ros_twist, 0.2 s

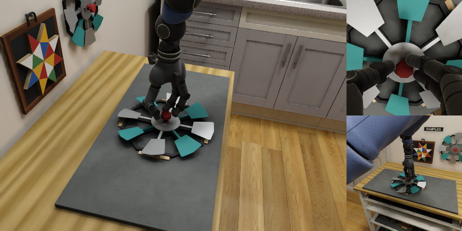R 522 -619 74, 0 -1 -100, -97 -23 1, 25, tips 0 -28 176, 15 11 175, -15 28 178. Base. Camera 804 35 609, -34 -72 -61, -92 38 7

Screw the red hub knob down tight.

twist: {linear: {x: -0.003, y: 0.004, z: 0.002}, angular: {x: 0.00, y: 0.00, z: 0.27}}
gripper: {position: 0.038}
thumb: {thumb_x: 0.000, thumb_y: 0.000, thumb_z: 0.003}
index: {index_x: 0.000, index_y: 0.060, index_z: 0.007}
middle: {middle_x: 0.000, middle_y: -0.007, middle_z: 0.000}
cmd_vel: {linear: {x: 0.000, y: 0.000}, angular: {z: 0.00}}
